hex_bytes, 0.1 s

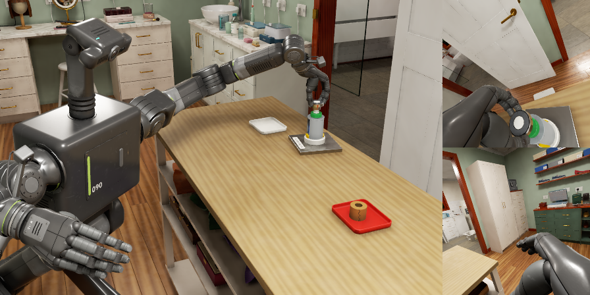R -199 473 664, 75 58 32, 55 -28 -79, 96, tips 15 -12 123, 21 106 124, 4 106 125, -13 107 122, -28 104 102. L 314 536 1548, 1 100 0, -80 1 -60, 39, tips 16 -19 124, 23 -73 125, 6 -72 125, -10 -43 56, -22 -42 51. Base. Camera 699, -1 41 91, 100 2 0

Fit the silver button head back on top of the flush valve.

8048008058008008000008008008008008008008008008008008008008008008008017FC7E7800800800BF1800800800800800800800800800800800800800800800800800800
